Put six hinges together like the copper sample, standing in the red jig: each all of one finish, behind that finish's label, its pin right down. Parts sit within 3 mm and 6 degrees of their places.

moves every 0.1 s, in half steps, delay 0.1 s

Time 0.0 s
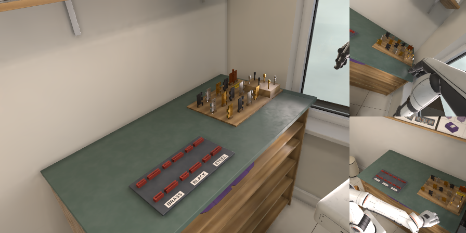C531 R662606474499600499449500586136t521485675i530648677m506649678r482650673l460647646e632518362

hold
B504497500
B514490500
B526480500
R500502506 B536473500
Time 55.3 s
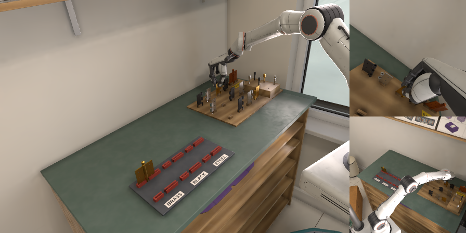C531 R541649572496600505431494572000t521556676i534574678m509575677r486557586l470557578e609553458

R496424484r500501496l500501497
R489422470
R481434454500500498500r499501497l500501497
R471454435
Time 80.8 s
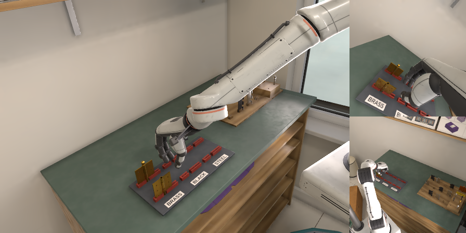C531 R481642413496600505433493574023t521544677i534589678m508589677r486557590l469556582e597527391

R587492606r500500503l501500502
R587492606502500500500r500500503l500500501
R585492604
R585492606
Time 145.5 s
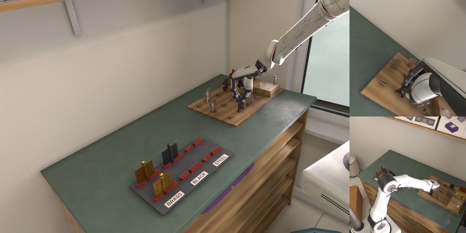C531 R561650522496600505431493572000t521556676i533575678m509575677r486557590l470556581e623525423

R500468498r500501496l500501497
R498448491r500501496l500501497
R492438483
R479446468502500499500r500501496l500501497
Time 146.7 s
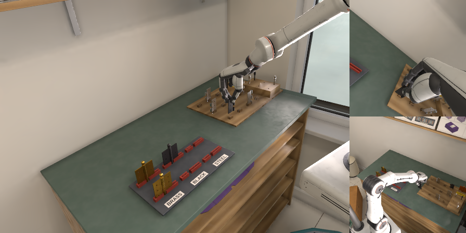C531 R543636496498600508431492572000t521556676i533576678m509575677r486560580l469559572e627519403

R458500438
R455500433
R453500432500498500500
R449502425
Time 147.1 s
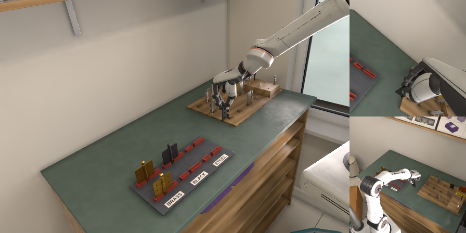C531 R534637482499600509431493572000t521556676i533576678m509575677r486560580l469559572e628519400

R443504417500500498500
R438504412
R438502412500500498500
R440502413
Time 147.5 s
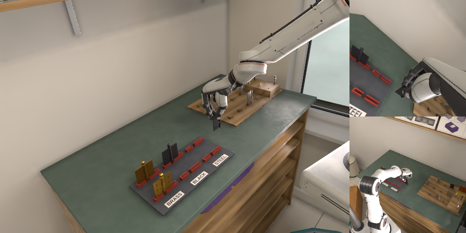C531 R521637464501599511431493572000t521556676i533576678m509575677r486560580l469559572e626519398

R440502413500498500500
R440502413500498498500
R442502413500500498500
R442502413500500500500
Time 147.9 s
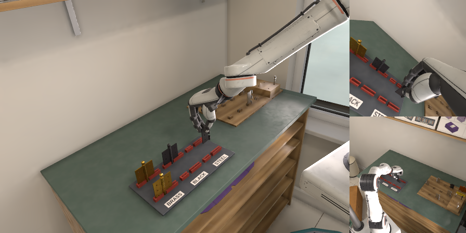C531 R508638445502599513430492571000t521556676i533576678m509575677r486560580l469559572e618520397

R440502413500498500500
R443502417
R447502425
R458502438
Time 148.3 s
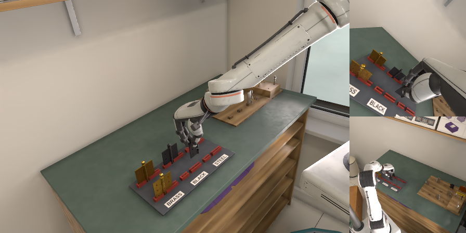C531 R495639426503599514430492571000t521556676i533576678m509575677r486560580l469559572e608523394

R471506453
R481514470
R491522485
R497520495
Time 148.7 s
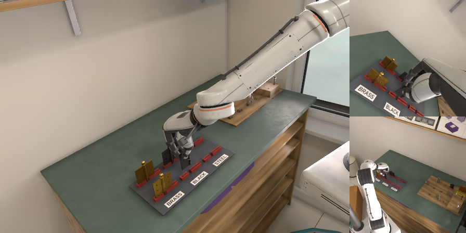C531 R487641415503599514430492571000t521556676i533576678m509575677r486560580l469559572e601525391

R500514498
R502506500
hold
hold
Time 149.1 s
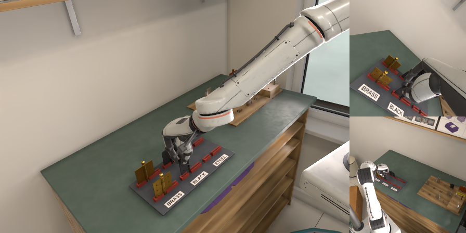C531 R487644414503599514430492571000t521556676i533576678m509575677r486560580l469559572e599526391

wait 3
R503498503
hold
Rt501517494r500501499
hold
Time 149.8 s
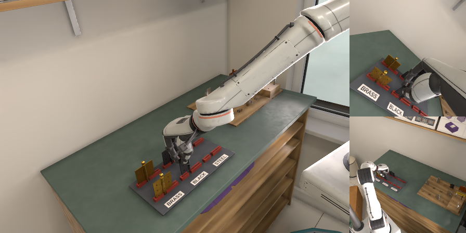C531 R487645414503599514430492571000t521556676i533576678m509575677r486560580l469559572e599526391

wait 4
R502500500500500498500
R498504500499498496500
R498508500497496495500
R500508502
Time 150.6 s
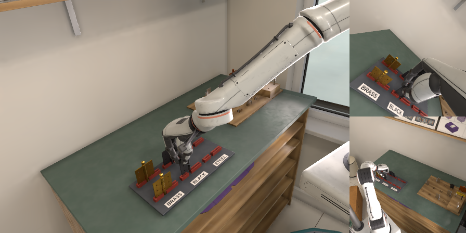C531 R487645414504599513430494571000t521557676i533576678m509575677r486561579l469559572e598527391

R502506500
R500504498
R502504500497500503500
R505504503494500507500
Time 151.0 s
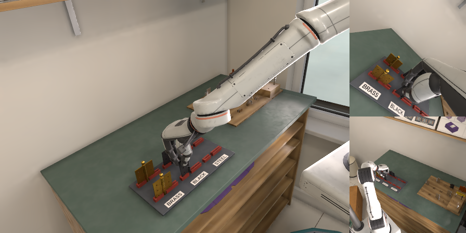C531 R486647414506599513429495570000t521557676i533576678m509575677r486561579l469559572e597527391

R509504506492502508500
R510506509492502508500
R508506508494500507500
R507506504497500505500
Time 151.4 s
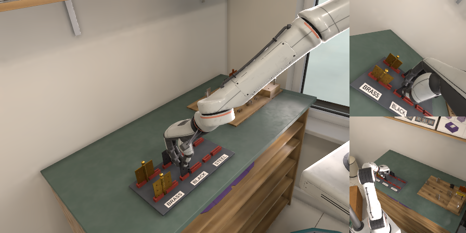C531 R487649415500600507430495571000t521557676i533576678m509575677r486561579l469559572e599526392

R504508501
hold
R502498500
hold
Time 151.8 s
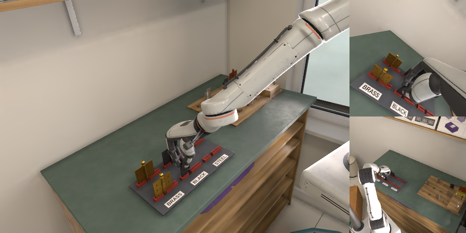C531 R487650415498600506430495571000t521557676i533576678m509575677r486561579l469559572e599526393

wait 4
Rt500514495i499493498m499493497
R504496501t500506498i500497499m500497499
Rt500499500i500501500m500501500
R502498500t500499500
Rt500499500i499502500m500502500
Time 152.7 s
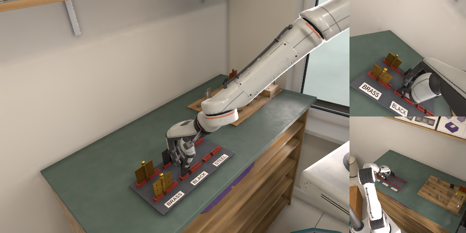C531 R488650416498600506430495571000t521555676i534577678m509576678r486561579l469559572e600526393

R502496499t500498500i500502500m500502500
R502482499t500496500i500505500m500505500r500500501l500500501
R503470503t500490500i500510500m500510500r500499502l500499502
R506466510t501492500i500509500r500497509l501497507
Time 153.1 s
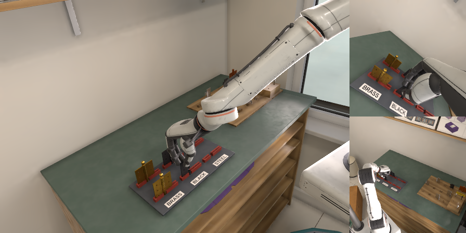C531 R488649415498600506430495571005t521553676i533579678m509579678r486561579l469559572e600526393

R511470521m500506500r500498506l502496507
R521480547r500496507l501498508
R530492569m500501500r500498505
R538496586l500501504
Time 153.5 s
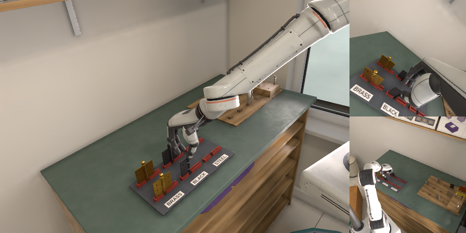C531 R491643423498600506430495571022t522545676i533588678m509588678r486557588l469555581e605524394

R542494595r500500503l501500503
R545494600r500501502
R545494600r500501502
R545494600r500501502
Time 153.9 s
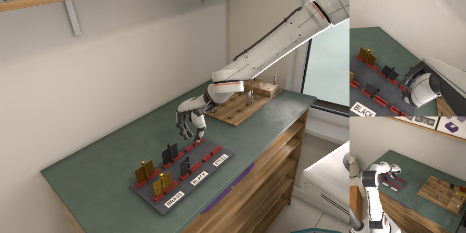C531 R499642444498600505429495571022t522545676i533588678m509588678r486556592l470556584e610522399

R545494600
R545496600
R543494600
R544494602501502502500
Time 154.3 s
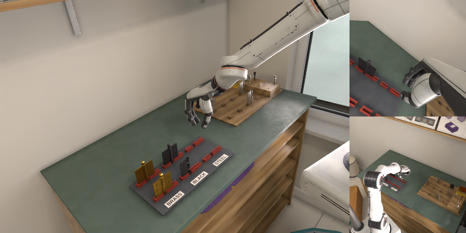C531 R508641466498600504429496571022t522545676i533588678m509588678r486557594l470555585e613522404

R545492600
R545492600
R544492602
R545494600
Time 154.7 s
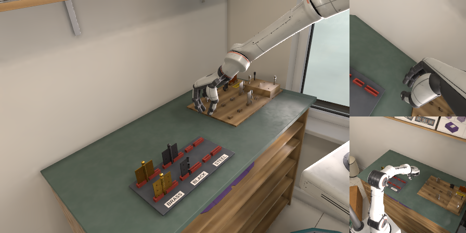C531 R517641489497600504430495571022t522545676i533588678m509588678r486557594l470555585e614523410

R547494601
R547494601
R547494599
R547494599
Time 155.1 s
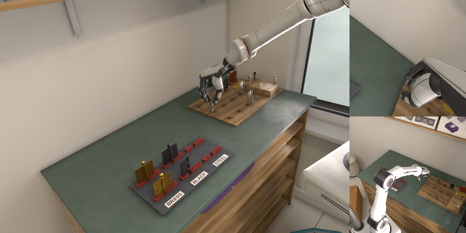C531 R525640511497600504430495571022t522545676i533588678m509588678r486557594l470555585e613525419

R545494598504502501500
R545494598
R545496598
R545496600
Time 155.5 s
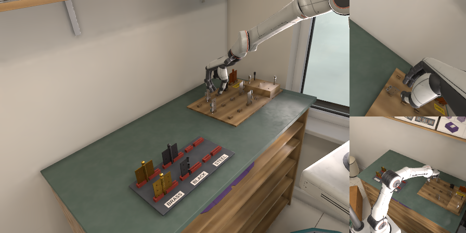C531 R535639533497600504430495571022t522545676i533588678m509588678r486557594l470555585e612530430

R545494600
R543494598
R543494598
R543494598
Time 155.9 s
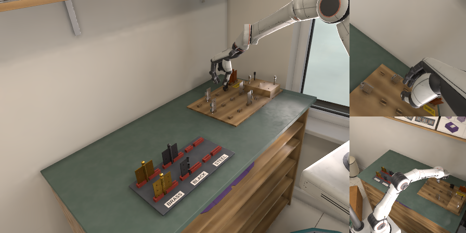C531 R544639556497600504430495571022t522545676i533588678m509588678r486557594l470555585e612537443

R543494598
R541494589
R536496579
R527500563
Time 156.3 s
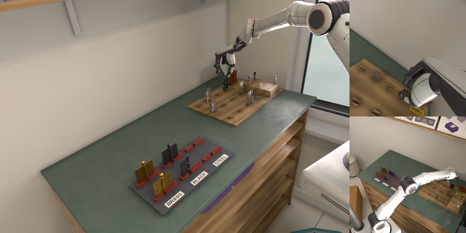C531 R552638577496600504430495571022t522545676i533588678m509588678r486557594l470555585e614550457

R520506544
R512514526
R507520514
R503518505
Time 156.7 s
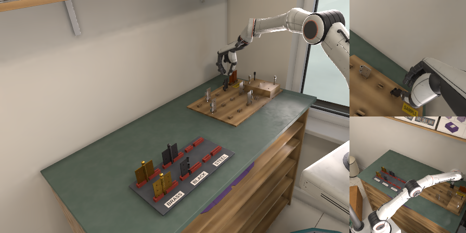C531 R556640586496600504430494571022t522545676i533588678m509588678r486557594l470555585e614559465

R500512500
hold
hold
R500498498
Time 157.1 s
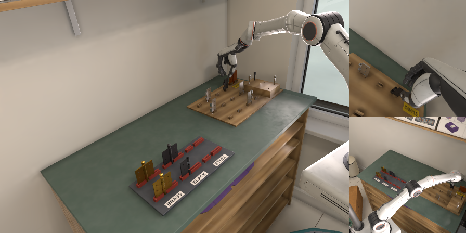C531 R556643587496600505430494571022t522545676i533588678m509588678r486557594l470555585e614561466

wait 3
R501498496
R500498494
hold
hold
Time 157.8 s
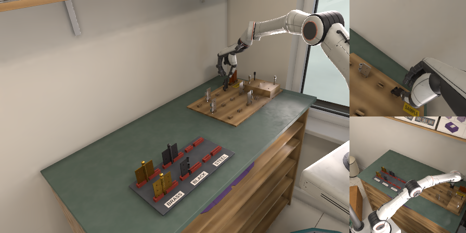C531 R556643586496600505430494571022t522545676i533588678m509588678r486557594l470555585e614560465

hold
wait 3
R500508498500500502500t500504500i500496500m500495500
R502520500500502502500
R502528500i500495500m500495500
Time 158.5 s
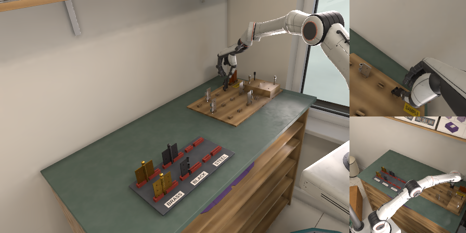C531 R556644586495600505431493572019t522546676i533586678m509586678r486557594l470555585e614560466

R500526498t500503500i500495500m500495500
R500520498t500503500i500495500m500495500
R500512498i500495500m500495500
Rt499503500i500495500m500495500
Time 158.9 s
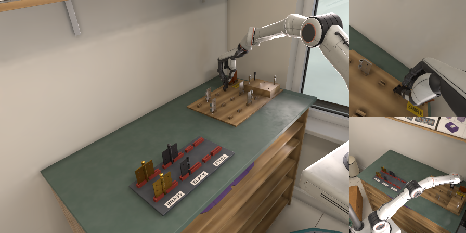C531 R556650586495600505431493572008t522550676i533580678m509580678r486557594l470555585e614562467

R501500496t499503500i500495500m500495500
Rt500503501i500495500m500496500
Rt500504501
Rt501504499i500498499m500498499r500500499
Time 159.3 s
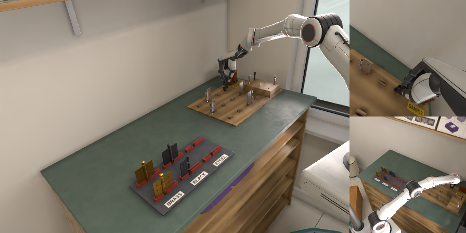C531 R556650586495600505431493572001t521553677i534575679m509575678r486557594l470555585e614562467

Rt501511496i499495498m499495497r500501496l500501497
Rt502518492i498492496m499491495r500500496l501500496
Rt502519492r500500496l501501496
R502494499t502519493i498490496m500490495r500500496l501501496
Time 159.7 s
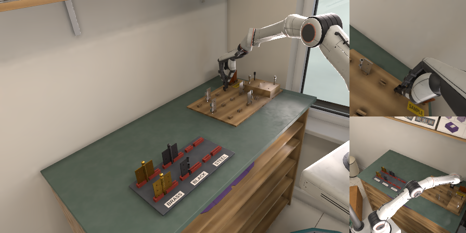C531 R556651586495600505431493572000t521555676i534574678m509574678r486557590l470556581e614562467

R502480499r500500496
R500464498m499490496r500501496l500501497
R498440491i497491497r499501496l500501497
R496424484
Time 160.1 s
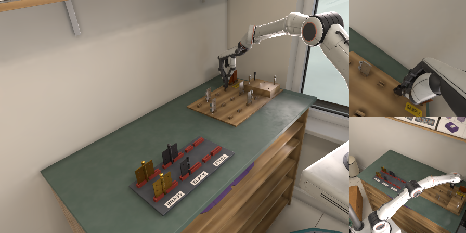C531 R556646586495600505431493572000t521554676i534573678m509573678r486558585l470557577e614561466

R491422469r499501496l500501497
R485436453
R475454436t502520493r500501497l500501497
R469470420
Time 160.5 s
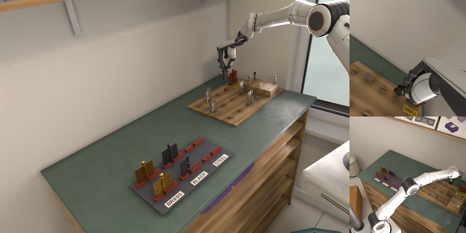C531 R553630579495600506431492572000t521554676i534573678m509573678r486559581l469559574e615551459

R466486407r500502498
R464494398
R462496396
R461496395
